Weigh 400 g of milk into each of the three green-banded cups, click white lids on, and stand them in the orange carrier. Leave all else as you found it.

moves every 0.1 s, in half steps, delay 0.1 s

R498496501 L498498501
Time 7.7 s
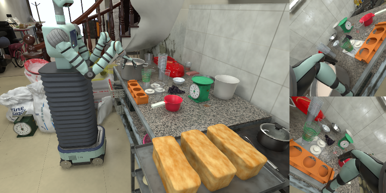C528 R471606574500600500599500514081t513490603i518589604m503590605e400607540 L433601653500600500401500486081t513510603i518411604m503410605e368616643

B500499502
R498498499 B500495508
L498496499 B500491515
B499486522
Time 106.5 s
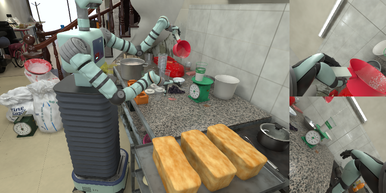C528 R553623505546589502584456531081t513477596i518601597m503601598e466601438 L566548615533589532426545449027t513482605i518443605m503442605e488576592

L391520556490482509500e476538502
L392520560490484509500e477532506
L395520565490484509500e481524505
L400522568490482509500e483518507
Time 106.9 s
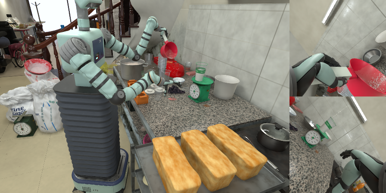C528 R553623504546589502584456531081t513477596i518601597m503601598e466601438 L542554627525593527431537438027t513482605i518443605m503442605e482586593

L405520571490482509500e485512512
L409520576490484509500e485506521
L410518580490484509500e483502529
L412520583490484509500e479498537
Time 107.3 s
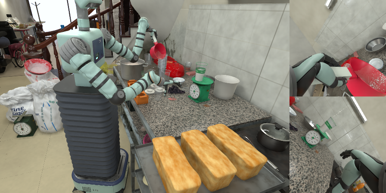C528 R553623504546589502584456531081t513477596i518601597m503601598e466601438 L521559644517596522437528427027t513482605i518443605m503442605e478589595

L415520587489484507500e473496545
L419518592489484507500
L422520595491484506500
L427520598491484506500
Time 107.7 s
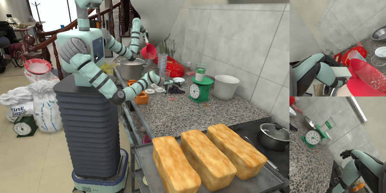C528 R553623505546589502584456531081t513477596i518601597m503601598e466601438 L503564663510598515445518419027t513482605i518443605m503442605e472588605

L427518600491484506500
L428518602491484506500e435480567
L428520602491484506500e429476567
L430522601491486506500
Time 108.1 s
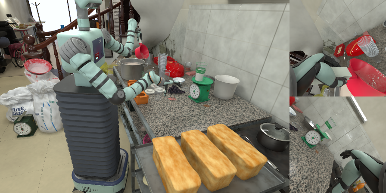C528 R553623505546589502584456531081t513477596i518601597m503601598e466600438 L489569683505599509453510412027t513482605i518443605m503442605e461584619

L437528591494486508500
L448538578496486507500
L465554557498490509500
L481570536501494510500
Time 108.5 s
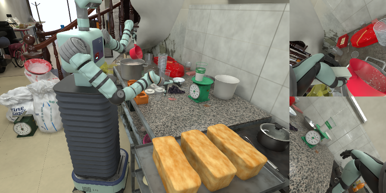C528 R553623505546589502584456531081t513477596i518601597m503601598e466600438 L473577706498600501463500407027t513482605i518443605m503442605e447578630

L496582518505496511500
L507590502505498509500
L507590496503500505500
L501580498
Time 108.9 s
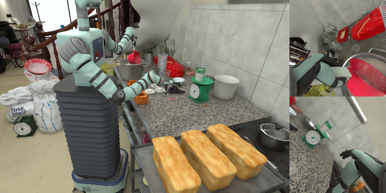C528 R553623504546589502584456531081t513477596i518601597m503601598e466600438 L472595711490599502467498406027t513482605i518443605m503442605e441583629

L498552499
L495522497
L491500498499500496500
L488482501498500494500
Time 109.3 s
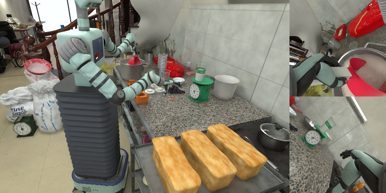C528 R553623505546589502584456531081t513477596i518601597m503601598e466600438 L472608711489599502466499406027t513482605i518443605m503442605e438588627

L488466501498500494500
L488458501497500495500
L490460501497500495500
L488468501498500494500
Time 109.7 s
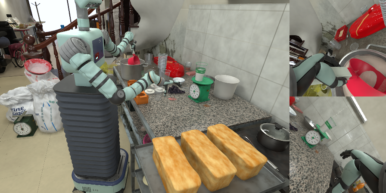C528 R553623505546589502584456531081t513477596i518601597m503601598e466600438 L470603712493600500466498406027t513482605i518443605m503442605e438586628

L472476505496500485500
L457482511491500475500e474490513
L450484515488500470500
L448480516487500468500
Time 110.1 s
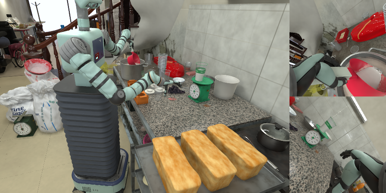C528 R553623504546589502584456531081t513477596i518601597m503601598e466601438 L465598714505600496466498406027t513482605i518443605m503442605e435584630

L454472514490500470500
L461472510491498473500
L472474505493498481500
L482478503496500486500
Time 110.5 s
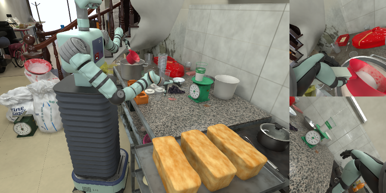C528 R553623505546589502584456531081t513477596i518601597m503601598e466601438 L456594717527595488466498406027t513482605i518443605m503442605e431579633

L488486501497500490500
L490492501498500494500
hold
hold
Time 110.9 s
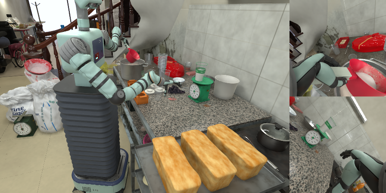C528 R553623504546589502584456531081t513477596i518601597m503601598e466601438 L454592718535593486466498406027t513482605i518443605m503442605e429577635

hold
L499494496499500498500
hold
L497488497
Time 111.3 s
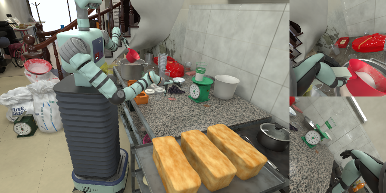C528 R553623505546589502584456531081t513477596i518601597m503601598e466601438 L454592718535593485466498406027t513482605i518443605m503442605e429577635

L495472497499500498500
L498454494499500496500
L507442488498502494500
L522438480500504492500
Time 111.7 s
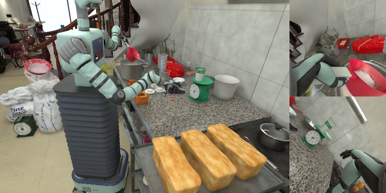C528 R553623505546589502584456531081t513477596i518601597m503601598e466601438 L454587718536592485466498406027t513482605i518443605m503442605e430574636

L543444466502506493500
L560456453505506495500
L574466445505508495500
L584474441505510495500
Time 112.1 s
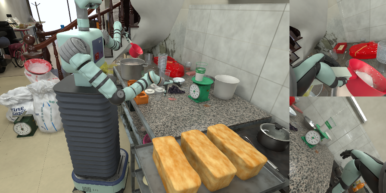C528 R553623504546589502584456531081t513477596i518601597m503601598e466601438 L463576711539591486462502407027t513482605i518443605m503442605e437575634

L587478438507510494500
L584478436507510494500
L584476436507510496500
L585476438507510494500
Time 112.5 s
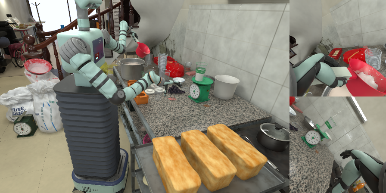C528 R553623505546589502584456531081t513477596i518601597m503601598e466601438 L482571699541591488456508410027t513482605i518443605m503442605e449580628

L585478438505512495500
L584478436505512495500
L584478436507510494500
L584478436507510494500
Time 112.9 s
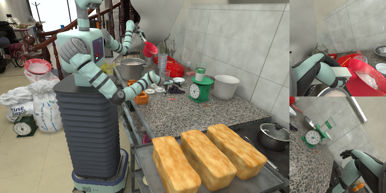C528 R553623504546589502584456531081t513477596i518601597m503601598e466601438 L502567685542590490450514415027t513482605i518443605m503442605e458583621

L584478436507510494500
L582480437507510494500
L582480435507510496500
L582478435507510496500t501481495
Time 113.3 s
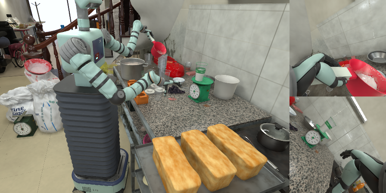C528 R553623504546589502584456531081t513477596i518601597m503601598e466601438 L522563672544589492444520419027t513482605i518443605m503442605e465584615

L582480435507510494500
L580482435507510494500
L580482433507510494500
L580480433507510494500
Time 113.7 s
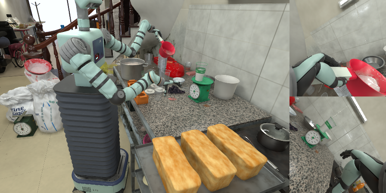C528 R553623504546589502584456531081t513477596i518601597m503601598e466601438 L541560658545589494439526425027t513482605i518443605m503442605e472583610

L580482433507510494500
L580484433507510494500
L580484433509508494500
L580482433509508494500
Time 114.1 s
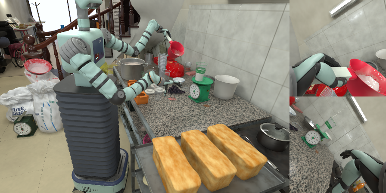C528 R553623504546589502584456531081t513477596i518601597m503601598e466601438 L560557644547588495435531431027t512482605i518443605m503442605e479579604

L580484433507510494500
L580484433507510494500
L579482431507510494500
L577482432507510494500
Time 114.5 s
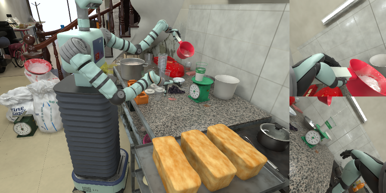C528 R553623504546589502584456531081t513477596i518601597m503601598e466601438 L579555630549587497431537438027t512482605i518443605m503442605e487572598

L576484434507510494500
L566490443507508494500
L547498459505506495500
L529500468510504497500
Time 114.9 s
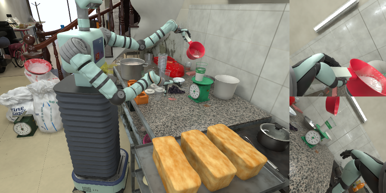C528 R553623504546589502584456531081t513477596i518601597m503601598e466601438 L596552616551586499428542445027t512482605i518443605m503442605e493562591

L514490465519500501500
L506482461526500503500
L504480460528500505500
L504480460526500505500
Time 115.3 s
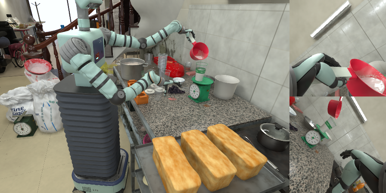C528 R553623505546589502584456531081t513477596i518601597m503601598e466601438 L601552609550586509427548452027t512482605i518443605m503442605e496558587

L502482462524500504500
L504480460526500505500
L507478448533500508500
L506480451531500506500
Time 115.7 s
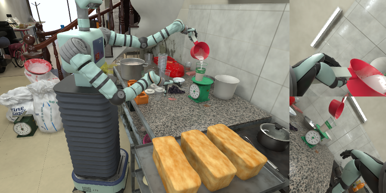C528 R553623504546589502584456531081t513477596i518601597m503601598e466601438 L603548601546585527424553462027t512482605i518443605m503442605e498555582

L501488473517500502500
L497494490t503481495
hold
L492500510493500498500
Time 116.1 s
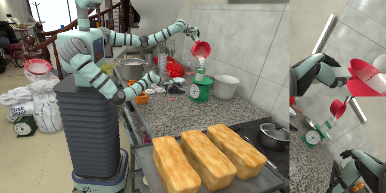C528 R553623504546589502584456531081t513477596i518601597m503601598e466601438 L605546595543581539423556470027t512482605i518443605m503442605e499553577

L488506532478500495500
L485512545467500494500
L484514550465500493500
L484514548467500492500
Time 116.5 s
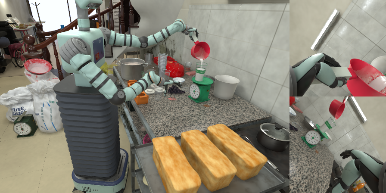C528 R553623504546589502584456531081t513477596i518601597m503601598e466601438 L603548601546585527424553462027t513482605i518443605m503442605e498555581

L486510541471500491500
L489504528480500493500
L492500510491500496500
hold
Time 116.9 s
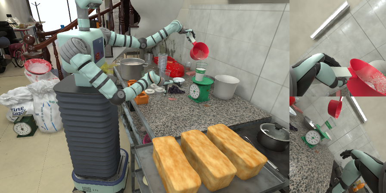C528 R553623505546589502584456531081t513477596i518601597m503601598e466601438 L601552610550586508427547451027t513482605i518443605m503442605e496559587

hold
hold
hold
hold
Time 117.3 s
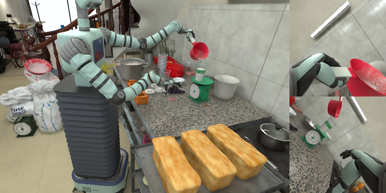C528 R553623504546589502584456531081t513477596i518601597m503601598e466601438 L601552610551586507427547451027t513482605i518443605m503442605e496559587

hold
hold
hold
hold
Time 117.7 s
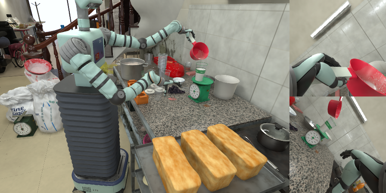C528 R553623505546589502584456531081t513477596i518601597m503601598e466601438 L601552610551586507427547451027t513482605i518443605m503442605e496559587

hold
hold
hold
hold
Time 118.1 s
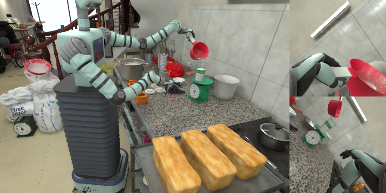C528 R553623504546589502584456531081t513477596i518601597m503601598e466601438 L601552610551586507427547451027t513482605i518443605m503442605e496559587

hold
hold
hold
hold
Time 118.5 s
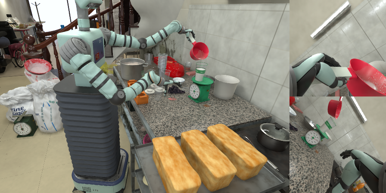C528 R553623504546589502584456531081t513477596i518601597m503601598e466601438 L601552610551586507427547451027t513482605i518443605m503442605e496559587

hold
hold
hold
hold
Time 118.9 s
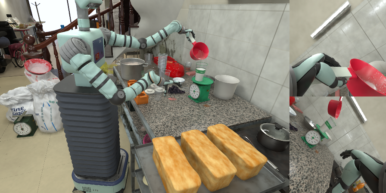C528 R553623504546589502584456531081t513477596i518601597m503601598e466601438 L601552610551586507427547451027t513482605i518443605m503442605e496559587

hold
L482492488500506500500
L465490476500510500500
L447488464500516500500e484548508
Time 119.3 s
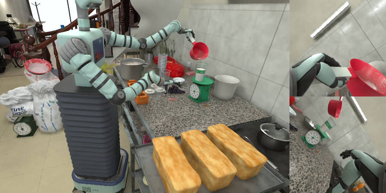C528 R553623504546589502584456531081t513477596i518601597m503601598e466601438 L600552609551586506426547452027t513482605i518443605m503442605e495560587

L433484452500522500500
L423482444500526500500
L416482440500528500500
L415482438501530502500
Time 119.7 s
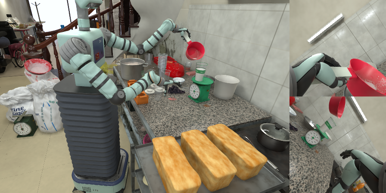C528 R553623505546589502584456531081t513477596i518601597m503601598e466601438 L587549599552586499420548464027t513482605i518443605m503442605e491573588

L415480438499530502500
L415480438499530502500
L418482439501530502500
L423482444501528502500
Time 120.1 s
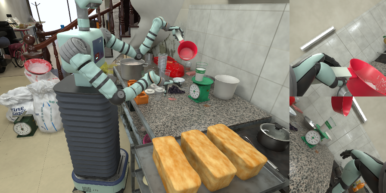C528 R553623504546589502584456531081t513477596i518601597m503601598e466601438 L568546585550586487414548482027t513482605i518443605m503442605e488581585

L431484450499524502500
L448488462499518502500
L464490472499514502500
L479492485
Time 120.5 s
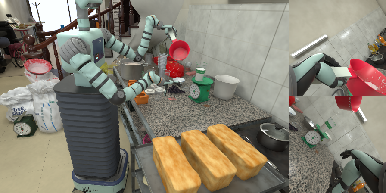C528 R553623504546589502584456531081t513477596i518601597m503601598e466601438 L554543575547586479412548497027t513482605i518443605m503442605e487584581

L492496494500502500500
L498496499
hold
hold
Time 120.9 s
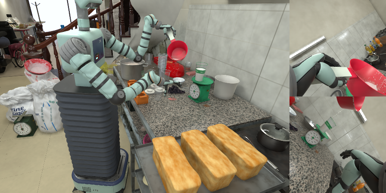C528 R553623504546589502584456531081t513477596i518601597m503601598e466601438 L552543573546586477412547500027t513482605i518443605m503442605e487584581

hold
B500500502
B500500507
B499499514
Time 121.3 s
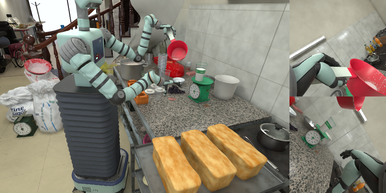C528 R553623505546589502584456532081t513477596i518601597m503601598e466601439 L552543573546586478412547500027t513482605i518443605m503442605e487584581

L496496499 B499499522
B499499529
B499499536
B499498543
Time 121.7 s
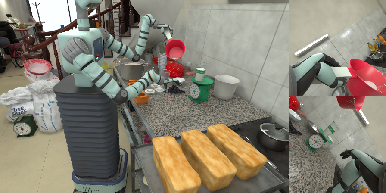C528 R552623513545589505582456537081t513477596i518601597m503601598e470601442 L547543582547586481412547494027t513482605i518443605m503442605e482584585

B498498550
B498498556
B498497561
B498497565
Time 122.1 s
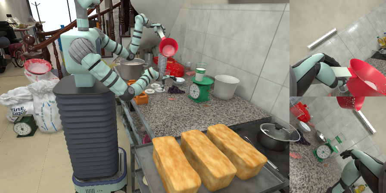C528 R549623534544589512575456549081t513477596i518601597m503601598e478601451 L533543601550586488414547481027t513482605i518443605m503442605e468584594

B498497570
B498497574
B497497577
Lt504481495 B497497579
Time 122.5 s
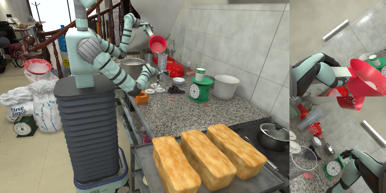C528 R539623561540589521563456564081t513477596i518601597m503601598e488601465 L509543623551586499420547463027t513482605i518443605m503442605e447584603

B498497580
B498497581
B497496582
B497496581
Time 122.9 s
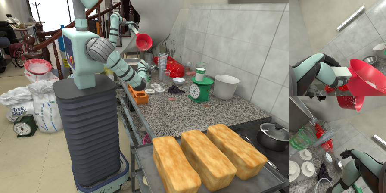C528 R520623590534589530546456577081t513477596i518601597m503601598e495601484 L476543642550586511432547444027t514482605i518443605m503442605e421584607

Lt501481495 B497497580
B497497578
B498497575
B498497572
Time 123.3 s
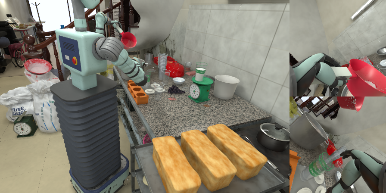C528 R495623612525589538525456586081t513477596i518601597m503601598e496601503 L439543652546586523447547429027t514482605i518443605m503442605e395584604

B498497569
B498497564
B498497558
B498498553
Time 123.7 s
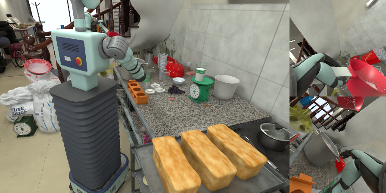C528 R470623626517589542506456590081t513477596i518601597m503601598e494601520 L407543654540586532464547420027t514482605i518443605m503442605e373584597

B498498547
B499498540
B499499533
B499499526
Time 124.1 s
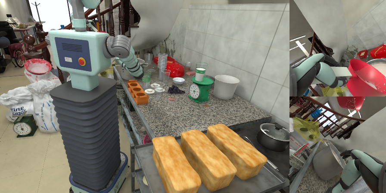C528 R451623632510589544493456590081t513477596i518601597m503601598e491601531 L384543650534586538476547415027t514482605i518443605m503442605e360584590

B499499519
B500500512
B500499506
B501495512
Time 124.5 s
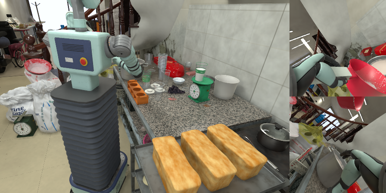C528 R443623634508589545487456589081t513477596i518601597m503601598e489601536 L376543648532586540481547414027t514482605i518443605m503442605e354584586

B503490529
B506485545
B507481553
Lt501481495 B506481553
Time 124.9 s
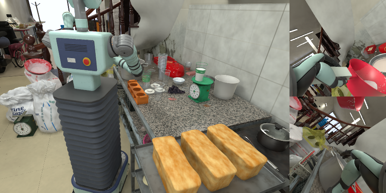C528 R435623637504589546480456588081t513477596i518601597m503601598e490601542 L366543645528586543489547413027t514482605i518443605m503442605e351584581

B505484545
B504489530
hold
hold
